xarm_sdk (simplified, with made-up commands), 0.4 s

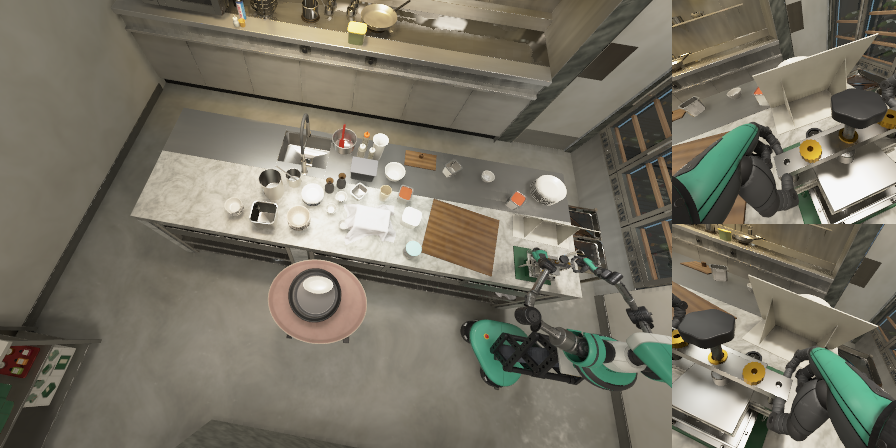R 530 61 216, -1 37 -93, 100 2 0, 16, tips 20 25 107, 20 67 109, 6 45 62, -10 43 56, -22 42 51. L 527 275 219, 0 -37 -93, -100 -2 0, 16, tips 17 -26 107, 18 -68 108, 6 -45 63, -10 -43 56, -22 -42 51. Base. Camera -174 1575 1925, 37 2 -93, 18 -98 5
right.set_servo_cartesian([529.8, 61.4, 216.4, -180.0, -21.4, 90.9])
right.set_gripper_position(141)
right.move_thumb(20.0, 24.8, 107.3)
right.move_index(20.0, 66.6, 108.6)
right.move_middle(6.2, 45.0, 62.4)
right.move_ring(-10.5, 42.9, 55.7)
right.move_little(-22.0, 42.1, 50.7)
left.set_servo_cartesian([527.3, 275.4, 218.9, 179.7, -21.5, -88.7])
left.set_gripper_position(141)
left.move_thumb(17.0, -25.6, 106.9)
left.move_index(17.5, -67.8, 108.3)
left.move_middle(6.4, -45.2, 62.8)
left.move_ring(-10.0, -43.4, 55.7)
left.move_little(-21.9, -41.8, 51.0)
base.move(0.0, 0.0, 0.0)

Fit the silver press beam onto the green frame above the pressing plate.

right.set_servo_cartesian([530.0, 60.5, 208.2, -180.0, -21.4, 91.0])
right.set_gripper_position(8)
right.move_thumb(22.0, 45.1, 98.1)
right.move_index(21.1, 46.2, 96.6)
right.move_middle(6.2, 45.0, 62.8)
right.move_ring(-10.6, 42.6, 55.9)
right.move_little(-21.4, 41.5, 51.0)
left.set_servo_cartesian([527.7, 275.5, 211.5, 179.8, -21.5, -88.6])
left.set_gripper_position(7)
left.move_thumb(19.4, -45.8, 97.2)
left.move_index(20.6, -48.3, 97.7)
left.move_middle(6.5, -45.3, 62.8)
left.move_ring(-10.1, -42.8, 55.9)
left.move_little(-21.6, -41.8, 51.0)
base.move(0.1, 0.0, 0.0)
